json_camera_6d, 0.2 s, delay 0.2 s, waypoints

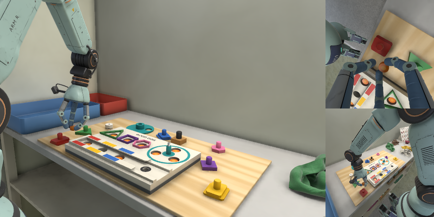R -335 62 855, -21 98 2, 58 10 81, 24, tips 0 -19 146, 19 10 146, -19 9 146. Base. Camera 1130, 3 -97 -24
{"arm": {"position": [-0.335, 0.062, 0.855], "rotation": [-0.785, -0.184, 0.591, 0.582, 0.105, 0.806], "gripper": 0.024, "thumb": [0.000, -0.019, 0.146], "index": [0.019, 0.010, 0.146], "middle": [-0.019, 0.009, 0.146]}, "base": [0.000, 0.000, 0.000]}

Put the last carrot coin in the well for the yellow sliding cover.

{"arm": {"position": [-0.262, 0.081, 0.788], "rotation": [-0.787, -0.177, 0.591, 0.582, 0.107, 0.806], "gripper": 0.022, "thumb": [0.000, -0.018, 0.145], "index": [0.017, 0.009, 0.146], "middle": [-0.016, 0.009, 0.146]}, "base": [0.000, 0.000, 0.000]}
